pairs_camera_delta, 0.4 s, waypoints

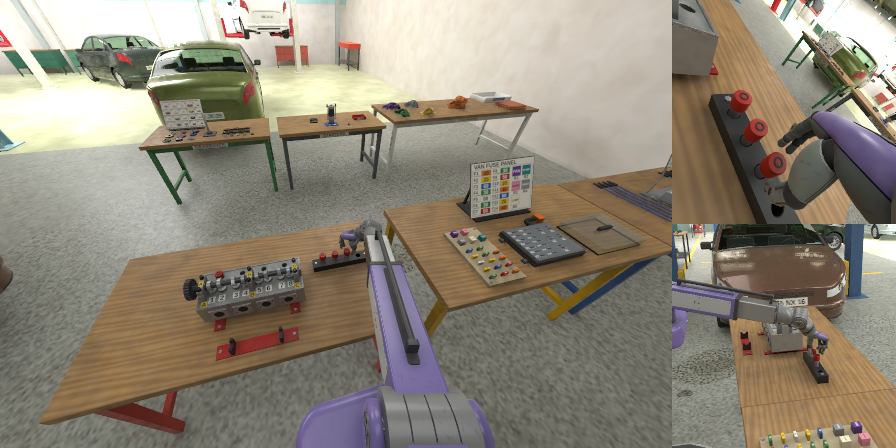R 54 120 1077, 0 74 67, -69 -48 54, 46, tips 15 17 122, 24 79 123, 6 78 123, -9 32 78, -18 32 70. Base. Camera 905, 0 -75 -67

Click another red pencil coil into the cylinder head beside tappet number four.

position x=+0 y=+8 z=+7 rotation rx=+0.1 ry=+0.0 rz=+0.0 grip=-22 thumb thumb_x=+0 thumb_y=+9 thumb_z=+0 index index_x=+0 index_y=-14 index_z=+0 middle middle_x=+0 middle_y=-12 middle_z=+0 ring ring_x=+0 ring_y=+0 ring_z=+0 little little_x=+0 little_y=+0 little_z=+1 | base forward=+0 left=+0 turn_left=+0.0
